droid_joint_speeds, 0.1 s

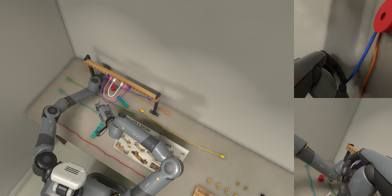R joints 109 56 -88 114 -117 24 -107, 466 150 249, 12 49 -86, 68 59 44, 6, tips 17 31 108, 25 63 109, 6 44 75, -13 41 67. L joints 66 51 -89 55 8 -25 58, 827 366 40, 44 52 -73, -89 37 -27, 0, tips 17 -35 107, 24 -50 109, 6 -44 71, -13 -41 63. Torso joints 550. Base. Camera 93 -249 1465, 43 14 -89, 43 -90 7

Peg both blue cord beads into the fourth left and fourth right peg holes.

[-0.01, 0.00, 0.01, 0.01, -0.02, 0.01, 0.02, 0.93, 0.000, 0.000, 0.000, 0.000, 0.000, 0.000, 0.000, 0.000, 0.000, 0.000, 0.000, 0.000, 0.01, 0.03, 0.00, 0.05, 0.01, -0.02, -0.01, 1.00, 0.000, 0.000, 0.000, 0.000, 0.000, 0.000, 0.000, 0.000, 0.000, 0.000, 0.000, 0.000, 0.003, 0.000, 0.000, 0.00]
